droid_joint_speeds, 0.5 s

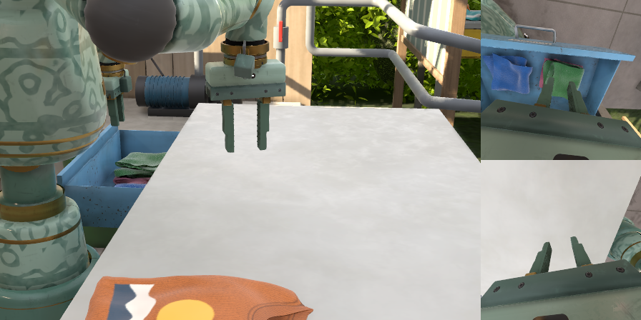R joints 55 63 -66 126 104 -109 5, 353 -275 974, 1 0 -100, -100 0 -1, 39. L joints 58 94 -118 116 53 -39 35, 178 481 815, 6 4 -100, 41 91 6, 27. Torso joints 405. Base. Camera 149 -1185 1269, 20 92 -33, 98 -21 0

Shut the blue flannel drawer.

[0.00, 0.00, 0.00, 0.00, 0.00, 0.00, 0.00, 0.65, -0.04, 0.17, -0.28, 0.29, -1.20, -0.05, 0.58, 0.81, 0.000, 0.000, 0.000, 0.000]
